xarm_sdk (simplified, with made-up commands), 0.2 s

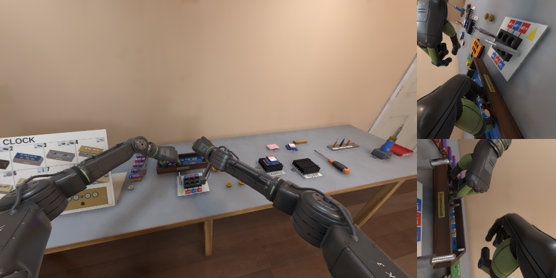R 690 176 904, 77 7 -63, 24 89 39, 4, tips 17 33 106, 18 61 108, 7 44 74, -10 40 66, -22 39 59. L 637 321 832, 42 15 -89, -36 93 -2, 18, tips 15 -23 124, 15 -68 125, 7 -45 63, -10 -43 56, -22 -42 51. Base. Camera 112 22 1335, 84 18 -52, 21 -98 0
right.set_servo_cartesian([689.6, 175.7, 904.5, 148.4, 42.0, 142.7])
right.set_gripper_position(37)
right.move_thumb(17.4, 33.1, 106.1)
right.move_index(18.2, 60.9, 108.4)
right.move_middle(6.6, 43.6, 74.2)
right.move_ring(-9.8, 40.3, 65.9)
right.move_little(-21.7, 39.5, 59.2)
left.set_servo_cartesian([636.6, 321.1, 831.9, -178.7, 26.6, -158.1])
left.set_gripper_position(161)
left.move_thumb(14.7, -23.3, 124.0)
left.move_index(15.0, -68.5, 125.3)
left.move_middle(6.9, -44.5, 63.3)
left.move_ring(-9.9, -43.1, 56.4)
left.move_little(-21.7, -41.9, 51.3)
base.move(0.0, 0.0, 0.0)

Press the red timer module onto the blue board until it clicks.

right.move_thumb(17.4, 33.0, 105.7)
right.move_index(18.2, 60.7, 108.4)
right.move_middle(6.6, 43.8, 73.7)
right.move_ring(-9.8, 39.5, 65.3)
right.move_little(-21.5, 39.5, 59.1)
left.set_servo_cartesian([638.2, 320.7, 834.5, -178.1, 26.9, -156.8])
left.set_gripper_position(154)
left.move_thumb(14.6, -24.3, 124.0)
left.move_index(15.0, -68.0, 125.3)
left.move_middle(6.9, -44.6, 63.2)
left.move_ring(-10.1, -42.8, 56.5)
left.move_little(-21.3, -41.9, 51.2)
base.move(0.0, 0.2, 0.0)
